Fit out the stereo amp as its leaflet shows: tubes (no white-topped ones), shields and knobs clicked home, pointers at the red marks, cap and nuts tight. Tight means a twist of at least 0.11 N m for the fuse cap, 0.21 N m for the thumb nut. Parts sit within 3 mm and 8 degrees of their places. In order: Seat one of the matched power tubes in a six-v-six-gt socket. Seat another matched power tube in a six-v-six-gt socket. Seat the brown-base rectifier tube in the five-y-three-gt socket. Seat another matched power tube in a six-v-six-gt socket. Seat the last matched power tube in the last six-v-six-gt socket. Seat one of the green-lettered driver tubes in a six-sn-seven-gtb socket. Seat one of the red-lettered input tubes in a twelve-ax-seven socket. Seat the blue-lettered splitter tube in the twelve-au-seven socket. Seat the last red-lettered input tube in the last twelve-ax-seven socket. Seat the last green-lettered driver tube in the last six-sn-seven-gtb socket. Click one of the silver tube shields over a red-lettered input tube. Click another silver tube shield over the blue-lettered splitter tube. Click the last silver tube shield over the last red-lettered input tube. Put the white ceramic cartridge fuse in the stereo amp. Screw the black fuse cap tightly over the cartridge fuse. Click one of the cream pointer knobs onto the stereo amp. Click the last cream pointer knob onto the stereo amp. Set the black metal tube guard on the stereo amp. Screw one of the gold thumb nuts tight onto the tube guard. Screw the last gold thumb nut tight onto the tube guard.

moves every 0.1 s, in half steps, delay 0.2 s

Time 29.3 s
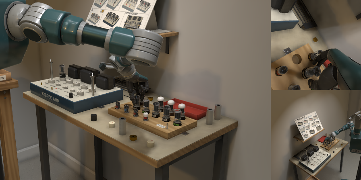C518 R500622600516598492545500589040t515519624i524574626m506574625r490541566l479539560e504548505

Rt500504500i500493500m500495500
Rt500504500i500493500m500495500
Rt500499500i499498499m500495500
Rt500499500i499499499m500495500
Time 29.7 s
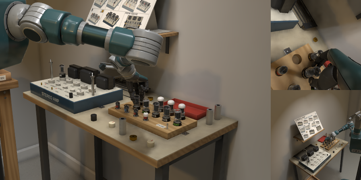C518 R500622600516598492545500589027t515525624i524566626m506567625r490541566l479539560e504548505

Rm500495500
Rm500495500
Rt501508499i500497500m500498499
Rt501516496i499494498m500496497r500500497l500500498
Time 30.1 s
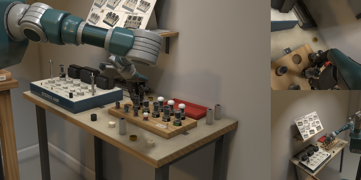C518 R500622600516598492545500589025t515523625i524564625m506562626r490541566l479539560e504548505

Rt502521494i499491497m500493496
Rt502522493i499489496m500490495r500500497l501500497
Ri498488496r500500497
Rl501501498
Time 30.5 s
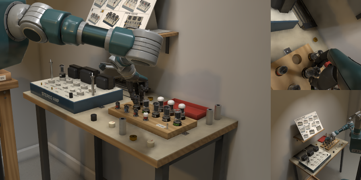C518 R500622600516598492545500589022t515526624i524564625m506561625r490541564l479539558e504548505

Rr500500497l500500498
Rl502498500
hold
hold
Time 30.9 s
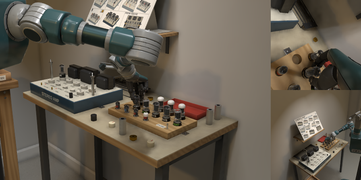C518 R500622600516598492545500589021t515527624i524564625m507561625r490541561l479539555e504548505

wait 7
R496474500
R494446501
R481426514500498500500e504480502
R461420529500496500500e506492519
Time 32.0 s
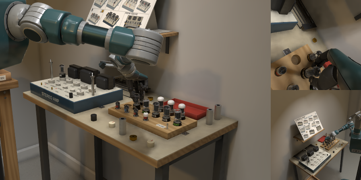C518 R500619600516598492545500589021t515527624i524564625m507561625r490540560l480538556e504548504

R442432547500494500500e508514543
R429450558500490500500
R422460564500490500500
R418464563500490500500
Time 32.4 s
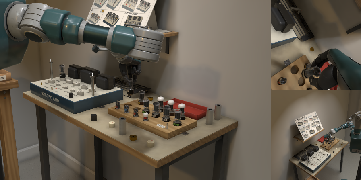C518 R491604607516598493542500591021t515527624i524564625m507561625r490540560l480538556e505547509

R416468563500490500500
R416472563500492500500
R417476561500492500500
R415478561500490500500e476518598
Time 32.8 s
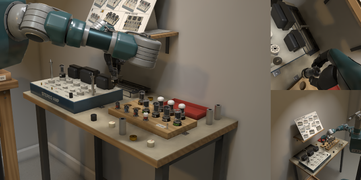C518 R474597621517598494535500594021t515527624i524564625m507561625r490540560l480538556e504556528

R413484557500490500500e470514596
R415494551500490500500e467516585
R437512537500492500500
R462526519
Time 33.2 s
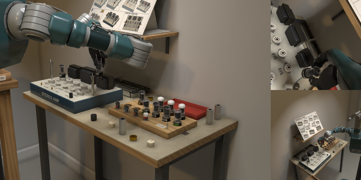C518 R456593633517598495528500596021t515527624i524564625m507561625r490540560l480538556e499561550

R484522505
hold
hold
hold
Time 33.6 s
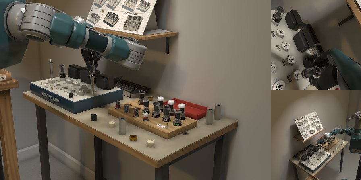C518 R449597637518598495526500597021t515527624i524564625m507561625r490540560l480538556e494565559

R498510500500498502500
R498524500500498504500
R498532498500498504500
R496530498500500504500
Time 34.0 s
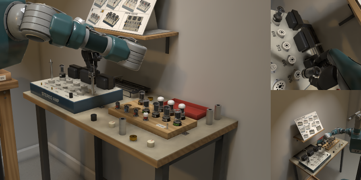C518 R449598637516599495525500597021t515527624i524564625m507561625r490540560l480538556e494565558

R496524498
R496518498
R498510500
R498506500
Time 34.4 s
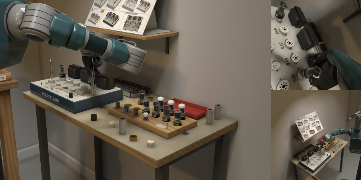C518 R449604637514599495525501597021t515527624i524564625m507561625r490540560l480538556e494568556

hold
R498502498
R496502498
hold
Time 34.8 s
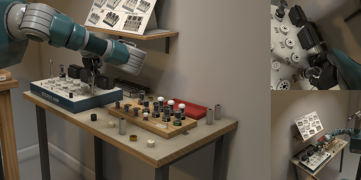C518 R449606637514599495525501597021t515527624i524564625m507561625r490540560l480538556e494569555

R496502500
R498504500
hold
hold
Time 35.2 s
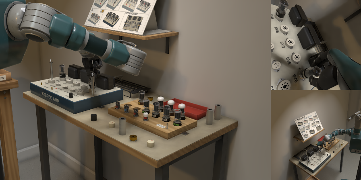C518 R449606637514599495525501597021t515527624i524564625m507561625r490540560l480538556e493569555

hold
R496500500t501510498i500496499m499496499r500500505l499502503
R496504500t501519495i499492498m499492497r500500502l499502501
R498508498t503528491i498487496m499488495r500501499l500501499
R498510498r500500497
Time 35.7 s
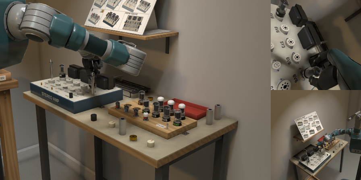C518 R449607637514599495525501597022t515526624i524564625m506561625r490540563l480539557e493569555

R498510498i498486495m499487494r500500497l500500498
R496508500t502526491i498485495r500500497l500500498
R496508500
R498512500t503530489i497484495m500486494r500501497l500501498
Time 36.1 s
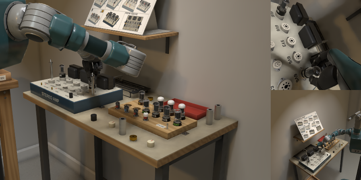C518 R449609637514599495525501597020t515528624i524564625m506561625r490541560l479539555e493570554

R498516498t504533487i497483494m500484493
R498520498t505536485i497481493m499483492l500501498
R498522498r499501499l500501499
Rt505537484i497482493l500501499
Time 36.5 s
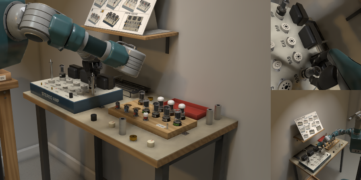C518 R449609637514599496525500597020t515528624i524564625m507561625r490541557l479540552e493570554

Rr499501499l500501499
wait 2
R498508498t502520494i499491497m500491496
R498500498t501500500i501500500m500499500
R498498498t500499500i500501500m500501500
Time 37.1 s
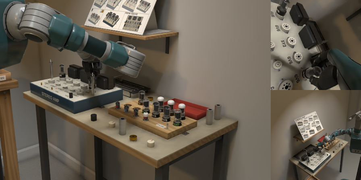C518 R448610637514599496525500597020t514528624i523563625m505560625r489542556l478542551e493571554

R498494498t500499500i500501500m500502500
R496476498t500499500i499502500m500502500e508484501
R498454498t500498500i499502500m500502500
R508434497500506500500t500493500i500509500m500510500r500498503l500499501
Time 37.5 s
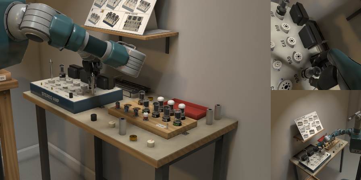C518 R449609637514599495525501597025t514525624i523566625m505563625r489542556l478542551e493570555

R523430494500514502500t501494500m500511500r500498506l501498505
R539452487502524502500t501496500m501509500r500499505l501499504
R554482482502532502500t501499500l501499503
R560502479502534502500r500500502l501498503
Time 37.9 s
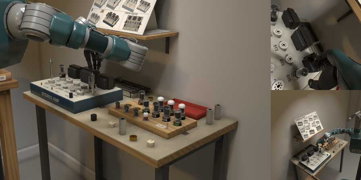C518 R452596637513599495532501595040t514519624i523574625m505573625r490540560l478540554e495565556

R560510479502536502500
R556514475502536502500r500500502l500500502e513496465
R557516473502536502500r500500502e513494465
R557518471504536502500r500500502l500501501
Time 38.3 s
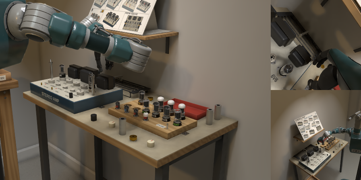C518 R465596632509599493555501583042t515518624i523575625m506575625r490540563l479538557e498564550

R557520471504536502500r500500502l501500501
R557522471502534502500l501500501
R557520471502534500500
R557520471504536500500
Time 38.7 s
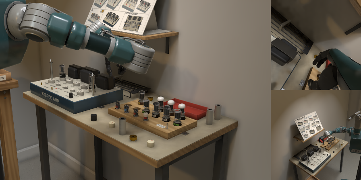C518 R478601626504600494575501566042t515518624i523575625m506575625r490540565l479539559e500564542

R557520471504536500500
R557520471504534500500
R555520471504534500500
R552518474504534500500e504494478
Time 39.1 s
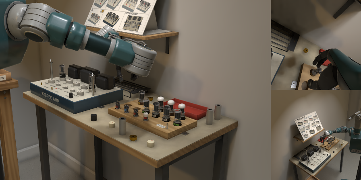C518 R491606621502600496590501544042t515518624i523575625m506575625r490541566l479539559e501564535

R548518476504532500500e504494482
R540514481504526500500
R527508486504520498500
R513502491502512498500
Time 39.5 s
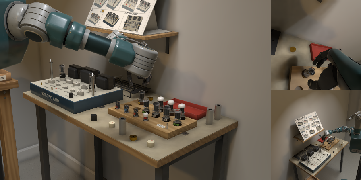C518 R503610616500600499598501521042t515518624i523575625m506575625r490541566l479539559e502563530

R502500496
hold
hold
hold
R498522502500498500500
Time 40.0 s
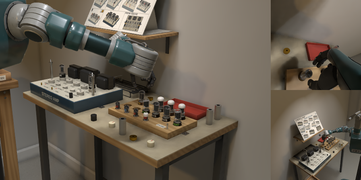C518 R506611614500600500599500514042t515518624i523575625m506575625r490541566l479539559e502564529

R498546502
R498556500500498500500
R498548498
R498526498
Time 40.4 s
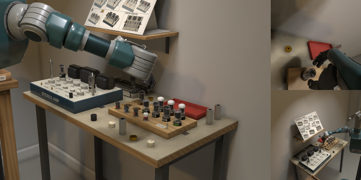C518 R506617615500600500599500515042t515518624i523575625m506575625r490541566l479539559e501565529

hold
hold
R496498500t500503500i500498500m500498500
Rt500505500i500495500m500495500
Rt500505500
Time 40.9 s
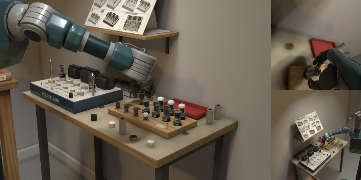C518 R506622615500600500599500515042t515518624i523575625m506575625r490541566l479539559e500568529

Rt500505500i500495500m500495500
Rt500504500i500495500m500495500
Rt500504500i500495500m500495500
Rt500505500i500495500m500495500
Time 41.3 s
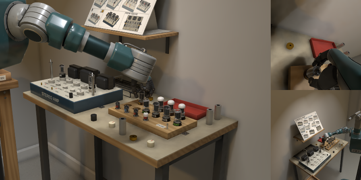C518 R506622615500600500599500515030t515524625i523569625m506569625r490541566l479539559e500568529

Rt500501500i501500500m500495500
Rt500503499i500499499m500499499
Rt501509498i499496499m500498499r500500499l500501499
Rt501512497i499495499m500497498r500500497l500500497
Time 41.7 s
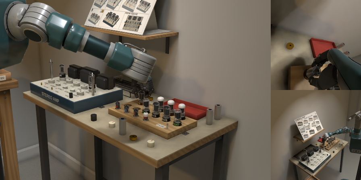C518 R506622615500600500599500515025t515525625i524566626m506564626r490541566l479539559e500568529

Rm500496498l501500497
Ri499494498m500495498r500500497l501501497
Rr500500497
Rt500511498l500500498
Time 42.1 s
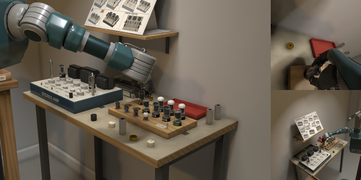C518 R506622615500600500599500515023t515528624i524566625m506565625r490541563l479539557e500568529

Rr500501497l500500498
Rt501512497l500500498
Rr500501497l500501498
R498498500500496500500i499494499m499494499l500501498
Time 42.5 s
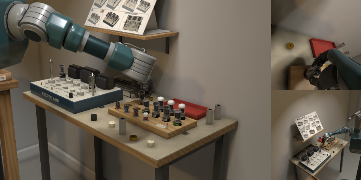C518 R506622615500600500599500515023t515528625i523565625m506565625r490541560l479540554e500568529

R498498500500472500500i499493499m499494498r500501498
R498498498500444500500t501512497l500501499
R500498496500420500500t501513497i499492498r500501499e517450437
R498498498500404500500t501514496m500493498
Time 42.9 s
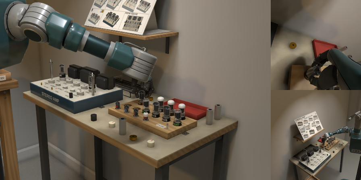C518 R506622615500600500596500529022t515528624i523565626m506565625r490542557l478541551e501567527

R498498500500398500500
R496498500500400502500e508450455
R498498500502412502500
R500498500502426502500
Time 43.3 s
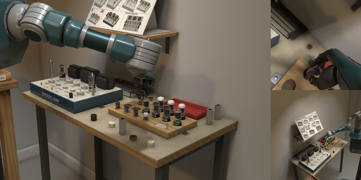C518 R506623615500600498555501584022t515528624i524565626m506564625r490543556l478542551e504556514

R500498498502434500500
R498498500502436500500
R498498500502436500500
R498498500502452502500
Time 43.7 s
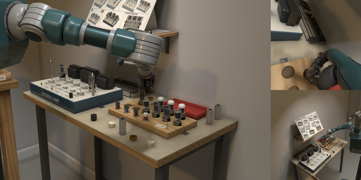C518 R506623615500600499503501600022t515528624i524565626m506564625r490543556l478542551e505551511

R496498500502478502500
R496498500500494500500
hold
Rt500513496m500494497
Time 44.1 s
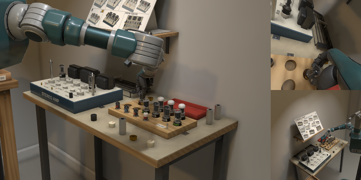C518 R506623615499600500476500597022t515528624i524565626m506564625r490543556l478542551e505551513

Rt500506499i500496499m500497499
Rt501500500i500501500m500500501
Rt500499500m500501500
Rt500499500i500502500m500502500
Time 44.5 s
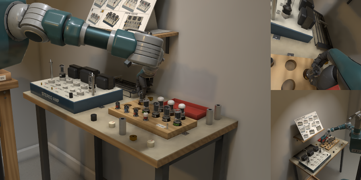C518 R506622615500600500475500597022t515528624i524565626m506564625r490543556l478542551e505552513

Rt500498500i500502500m500502500
Rt500497500i500503500m500503500
Rt500494500i500506500m500507500r500499504l500499501
Rt500496500l501498505
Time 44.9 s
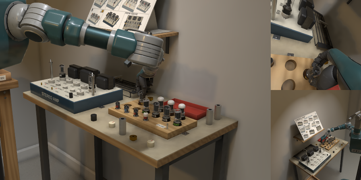C518 R506622615500600500475500597027t515525625i524568626m506567626r490543556l478542551e505552513

Rr500497504l500499504
Rr500499505l500499503
Rr500499505l500500502
Rr500501503
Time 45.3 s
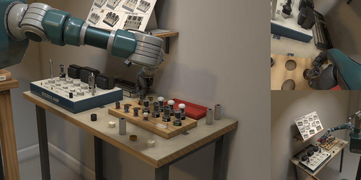C518 R506622615500600500475500597038t515521625i524573626m506573626r490540561l478540555e505552513

Rr500500502l501500502
hold
R498498498500516500500l500500502
R496498498500542498500
R494498498500560498500
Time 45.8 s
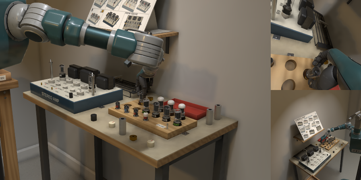C518 R506622615500600500475500597038t515520625i524573626m506573626r490540566l479540558e505552513

R494498499500566500500e497508490
R496498502500566500500l501499501e492528495
R496500500500574498500e488548501
R498500500500590498500
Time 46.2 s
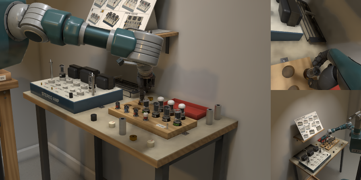C518 R506622615500600499514501599038t515520625i524573626m506574626r490540566l478540559e505551511

R498498500500602498500
R498498500500604498500
R496500500500598498500
R496500500500584498500
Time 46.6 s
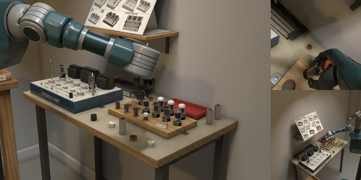C518 R506622615499600500570501571038t515520625i524573626m506574626r490540566l479539560e502562515

R496500498498560500500
R496498498498530500500
R496498498
hold
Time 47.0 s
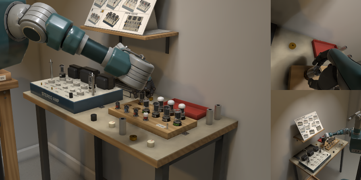C518 R506622615500600501598500519038t515520625i524573626m506574626r490540566l479539560e498573527

R498500500498500500500
hold
hold
R496498498t500506500i500494500m501494500
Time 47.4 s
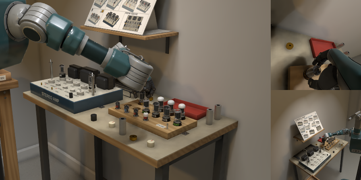C518 R506622615500600500599500515038t515520625i524573626m506574626r490540566l479539560e497574528

hold
Rt500505500i500494500m500494500
Rt500505500i500493500m500494500
Rt500505500i500493500m500494500
